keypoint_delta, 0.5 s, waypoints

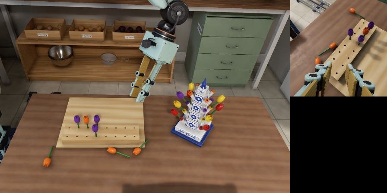R 5 659 755, -35 87 -35, -55 12 83, 34. Base. Camera 870, 3 66 75, 100 -5 0

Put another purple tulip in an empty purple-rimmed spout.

R400623497428447482428436483 B500500500
